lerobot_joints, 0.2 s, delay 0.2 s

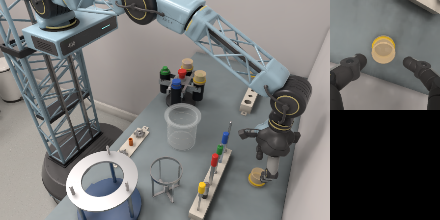R joints 7 75 6 40 -5 65 -118, 981 -80 82, -1 1 -100, -42 91 1, 62, tips 0 -43 176, 30 123 158, 0 42 178, -30 124 157. Torso joints 608. Base. Camera 977 -676 746, -39 65 -65, 86 51 0
{"j1.pos": 6.9, "j2.pos": 74.9, "j3.pos": 5.5, "j4.pos": 40.5, "j5.pos": -5.3, "j6.pos": 65.5, "j7.pos": -117.9, "grip.pos": 40, "thumb_x.pos": 0.0, "thumb_y.pos": -43.4, "thumb_z.pos": 176.0, "index_x.pos": 30.3, "index_y.pos": 123.4, "index_z.pos": 158.2, "middle_x.pos": 0.0, "middle_y.pos": 41.6, "middle_z.pos": 178.5, "ring_x.pos": -30.3, "ring_y.pos": 124.2, "ring_z.pos": 157.1, "t1.pos": 608.1, "forward.pos": 0.0, "left.pos": 0.0, "turn_left.pos": 0.0}

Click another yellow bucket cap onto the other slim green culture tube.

{"j1.pos": 7.1, "j2.pos": 76.5, "j3.pos": 5.5, "j4.pos": 40.0, "j5.pos": -5.5, "j6.pos": 64.2, "j7.pos": -118.0, "grip.pos": 40, "thumb_x.pos": 0.0, "thumb_y.pos": -43.3, "thumb_z.pos": 176.1, "index_x.pos": 30.3, "index_y.pos": 124.1, "index_z.pos": 157.7, "middle_x.pos": 0.0, "middle_y.pos": 41.5, "middle_z.pos": 178.6, "ring_x.pos": -30.3, "ring_y.pos": 123.9, "ring_z.pos": 157.5, "t1.pos": 608.0, "forward.pos": 0.0, "left.pos": 0.0, "turn_left.pos": 0.0}
